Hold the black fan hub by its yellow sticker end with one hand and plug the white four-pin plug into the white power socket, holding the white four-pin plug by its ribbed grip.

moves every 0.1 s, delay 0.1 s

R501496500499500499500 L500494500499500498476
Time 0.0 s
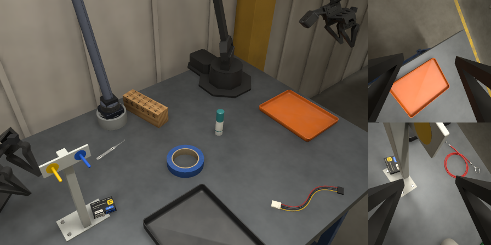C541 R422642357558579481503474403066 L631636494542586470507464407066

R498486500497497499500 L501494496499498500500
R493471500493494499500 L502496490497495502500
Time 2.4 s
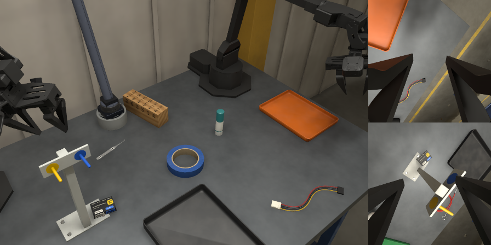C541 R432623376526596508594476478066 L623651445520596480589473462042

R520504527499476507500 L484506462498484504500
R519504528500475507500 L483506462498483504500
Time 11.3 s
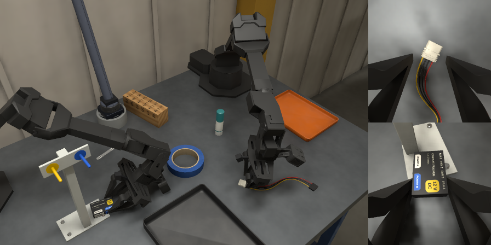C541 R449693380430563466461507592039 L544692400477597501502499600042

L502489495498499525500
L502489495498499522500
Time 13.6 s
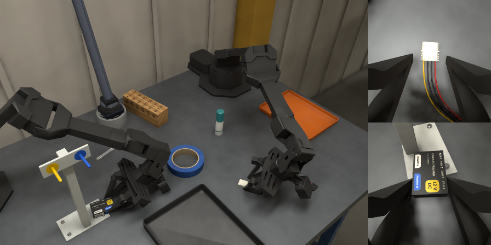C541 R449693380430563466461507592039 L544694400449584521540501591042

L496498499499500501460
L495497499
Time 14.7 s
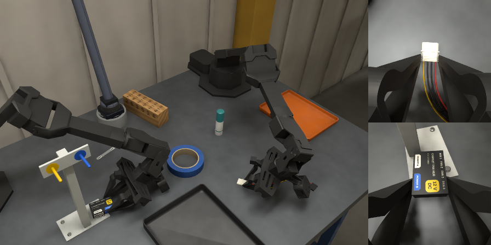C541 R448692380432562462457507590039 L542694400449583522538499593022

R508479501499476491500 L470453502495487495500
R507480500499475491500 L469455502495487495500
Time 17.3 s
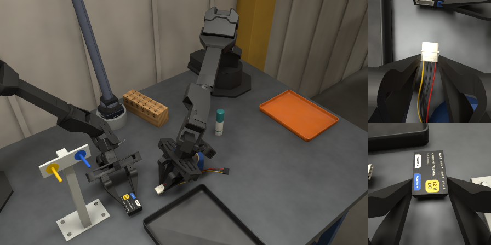C541 R463692384542563435415503447039 L484690393458587474443497582022

R502507501501494501500 L485505487
R500509500 L487498487
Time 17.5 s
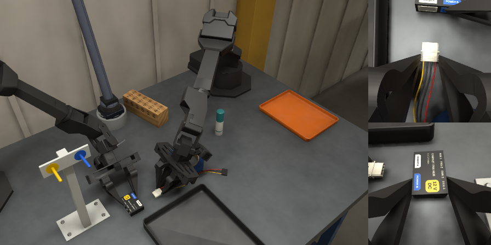C541 R464693385545564438418501442039 L483693392458587474441496580022

R498511500501499501500
R497511500
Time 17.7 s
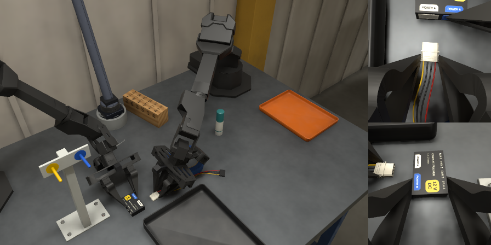C541 R464694385546564439419502441039 L481694391458587473440496580022

R496511499
hold
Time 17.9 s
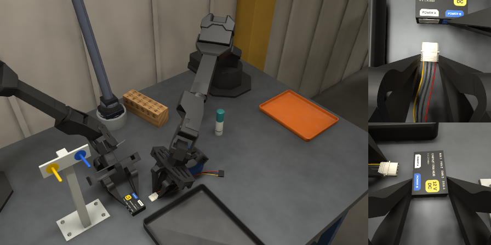C541 R464694385546564439420502441039 L480694390458587473440496580022

L497491496
hold
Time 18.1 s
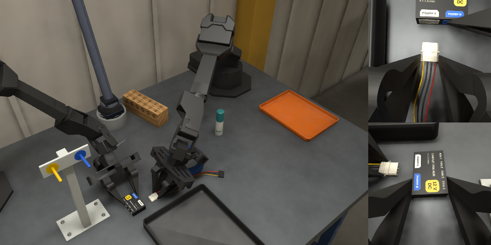C541 R464694385546564439420502440039 L480694390458587473440496580022

hold
hold
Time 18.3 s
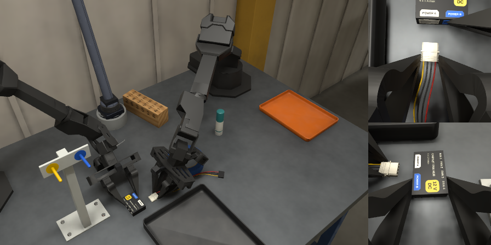C541 R464694385547564439420502440039 L480694390458587473440496580022

hold
L494489492496499503500
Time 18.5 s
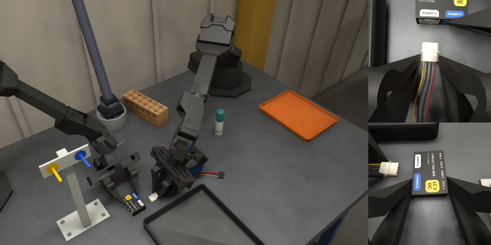C541 R464694385547564439420502440039 L480694390458587473440496580022

L491487488494498505500
L487485484493497507500
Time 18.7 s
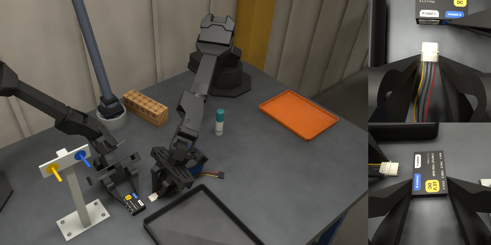C541 R464694385547564439420502440039 L480694390457586473440496580022

L486485484493497508500
L488486486494498506500
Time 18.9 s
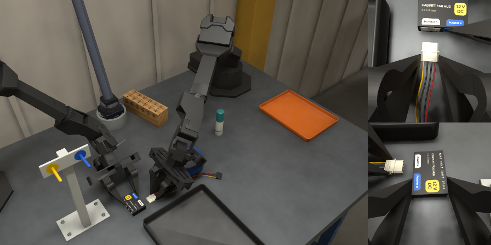C541 R464694385547564439420502440039 L479693388455584470439496579022

L492488489
L495489493
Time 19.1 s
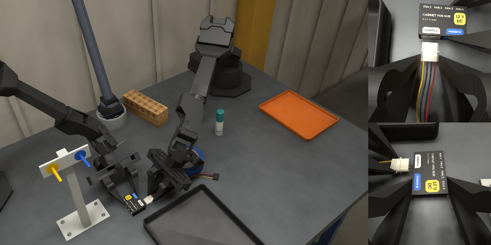C541 R464694385547564439420502440039 L477693387453582468438495578022

L496490495
hold
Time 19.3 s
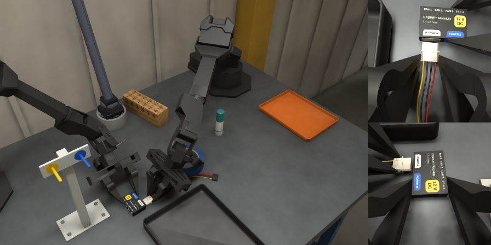C541 R464694385547564439420502440039 L477693387453582467438496578022

L497490496498500501500
hold
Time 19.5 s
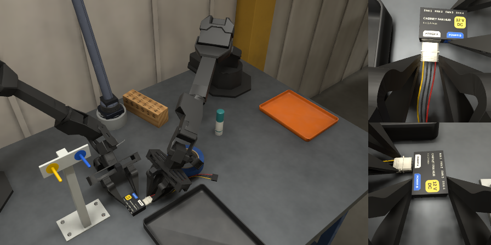C541 R464694385547564439420502440039 L477693387453582467438496578022

hold
L498493497
L498495498498499502500
L497496498498499501500
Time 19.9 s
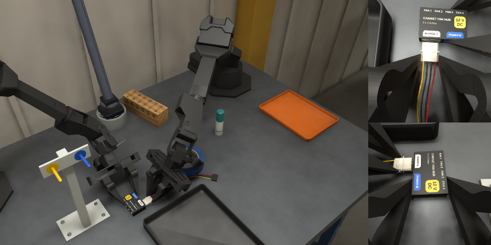C541 R464694385547564439420502440039 L477693387453582467438496578022

L496496498
L494493497498500500500
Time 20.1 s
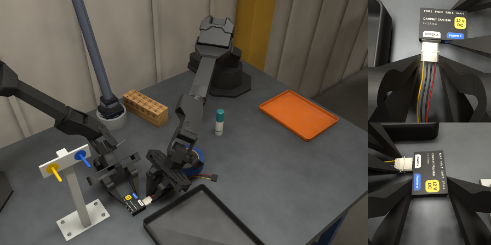C541 R464694385547564439420502440039 L477693386453581466438496578022

L492491496
L492489495497501501500
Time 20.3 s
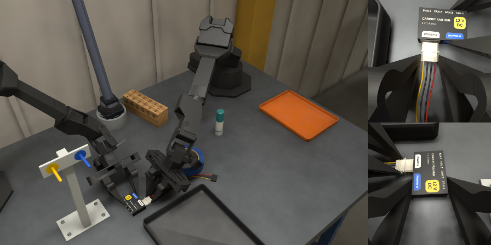C541 R464694385547564439420502440039 L476694387453582467438496578022

L491487494
hold
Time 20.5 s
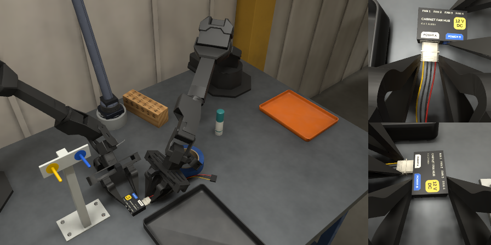C541 R464694385546564439420502441039 L476694386453582467438496578022

hold
hold
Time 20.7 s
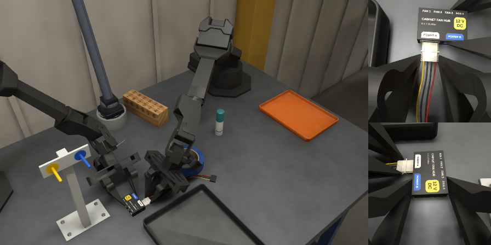C541 R464694385546565439419502441039 L476694386453582467438496578022

L500481498
R496510499500500502500 L506477500497500502500
L510474502496499502500
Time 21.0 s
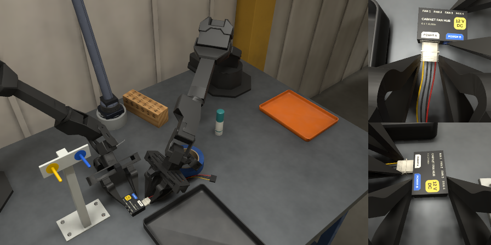C541 R464694385546565439419502441039 L476694386453582467438496578022

L512470501
R496510499 L509468497
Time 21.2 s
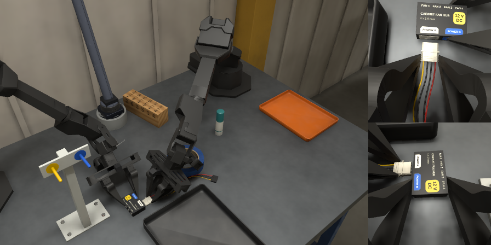C541 R464694385546565439419502441039 L477694388453582468438495578022

L504466493494500502500
L498473492494500501500
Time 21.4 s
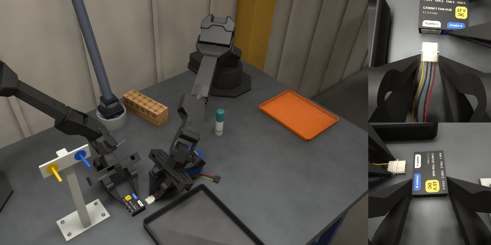C541 R464694385546565439419502441039 L479694388453582467438495578022

L493482492495500501500
L491485492496500501500
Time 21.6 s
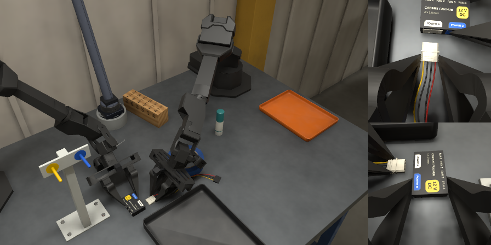C541 R464694385546565439419502441039 L479694388453582467438495578022

L490486492
hold
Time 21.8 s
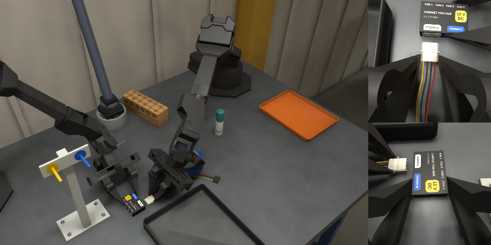C541 R464694385546565439419502441039 L478693387453582467438496578022

hold
L496490494498500501500
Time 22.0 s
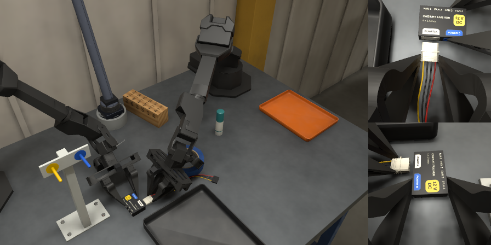C541 R464694385546565439419502441039 L477693387453582466438496578022

hold
hold
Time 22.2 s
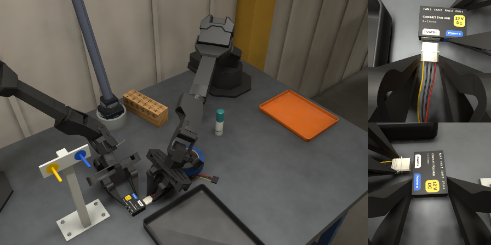C541 R464694385546565439419502441039 L477693387453582466438496578022

L497490496
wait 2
L495490496
L494490496499500502500
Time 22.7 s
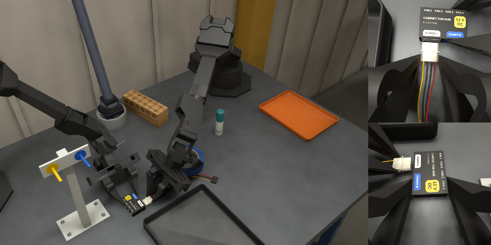C541 R464694385546565439419502441039 L477693387453582466438496578022

L493491496
L494491495499501501500
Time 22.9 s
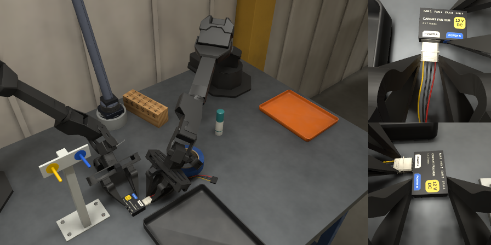C541 R464694385546565439419502441039 L476693386453582467438496578022

L494491495
L493490495
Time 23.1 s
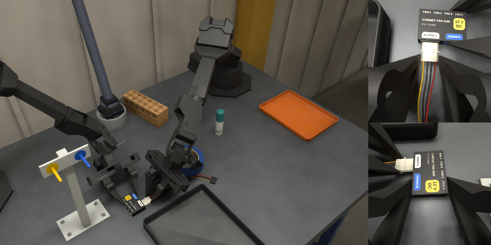C541 R464694385546565439419502441039 L476693386452582467438495578022

L492490495
L491490495
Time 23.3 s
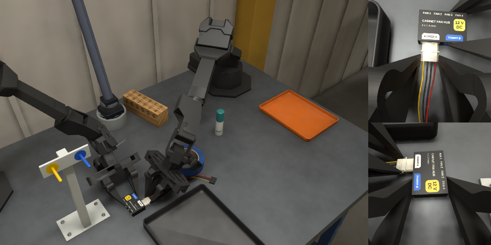C541 R464694385546565439419502441039 L476693386453582467438495578022

hold
hold
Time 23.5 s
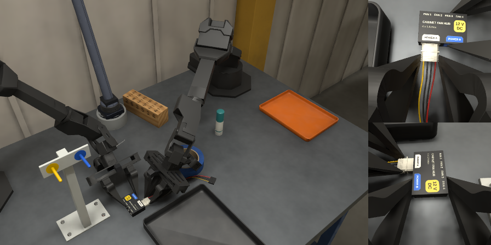C541 R464694385546565439419502441039 L475693386453582467438495578022

hold
R499507505501498501500 L484488498497502502500
R501505510502496501500 L474486500496504503500
